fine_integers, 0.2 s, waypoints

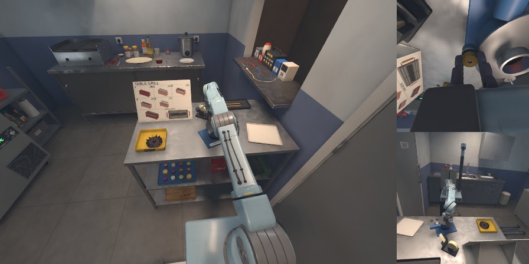R 790 24 981, 3 -1 -100, -81 -58 -2, 24. Base. Head -6 44. Camera 22 177 1582, 71 -7 -70, -10 -100 0
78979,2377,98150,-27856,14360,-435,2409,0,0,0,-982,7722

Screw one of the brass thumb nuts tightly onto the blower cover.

79205,1840,98149,-23809,20003,-548,1833,0,6,0,-985,7720
